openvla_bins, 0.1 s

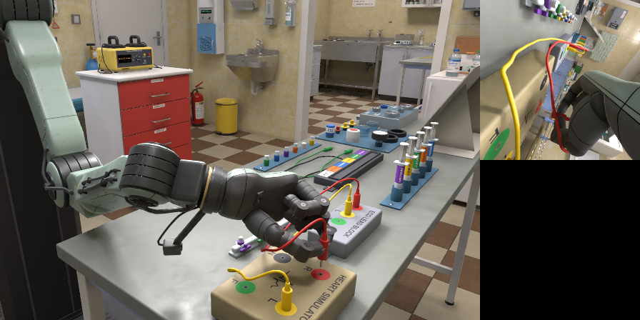R 121 120 535, 76 51 -41, 59 -26 76, 0, tips 22 42 129, 25 67 131, 8 54 75, -14 52 67. Base. Camera 375, 1 -94 -33

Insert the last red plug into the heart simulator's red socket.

128 128 128 128 128 128 0 128 128 128 128 128 128 128 128 128 128 128 128 128 128 128
